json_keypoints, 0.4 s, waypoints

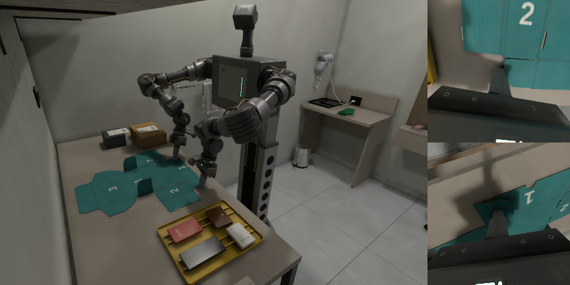R 412 -96 22, 35 23 -91, 1 97 25, 0. L 420 182 14, 21 -6 -98, -17 -98 2, 0. Base. Camera 868 901 633, -52 -74 -43, -82 57 2
{"right": {"points": [370.4, -123.7, 131.2, 412.3, -105.4, 19.8, 412.5, -86.1, 24.8]}, "left": {"points": [394.2, 189.1, 131.0, 417.9, 172.4, 14.1, 421.4, 192.1, 13.7]}, "base": [0.0, 0.0, 0.000]}

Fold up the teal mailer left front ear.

{"right": {"points": [371.9, -122.3, 125.0, 413.3, -103.2, 13.6, 413.5, -83.8, 18.8]}, "left": {"points": [364.0, 188.9, 134.8, 414.5, 161.2, 29.0, 413.5, 181.0, 25.3]}, "base": [0.0, 0.0, -0.001]}
